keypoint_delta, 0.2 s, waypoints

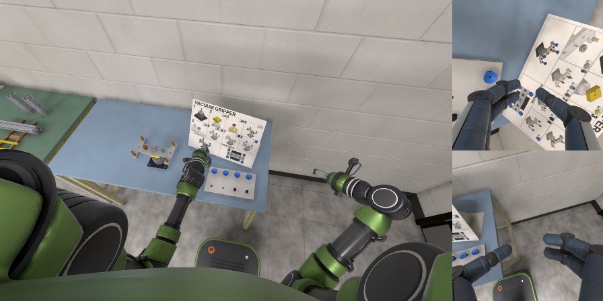R 397 637 278, 23 80 56, 93 -1 -37, 44, tips 0 -31 129, 12 30 131, -12 30 131. L -95 814 465, 18 80 57, -3 -58 82, 25, tips 0 21 145, 12 -20 147, -12 -20 146. Base. Camera 969, 0 85 52, 100 0 0

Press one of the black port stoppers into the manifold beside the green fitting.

R500500500504500498496500501t500500500i500500500m500500500 L558511479512517478503512465i500499500m500500500 B500500500
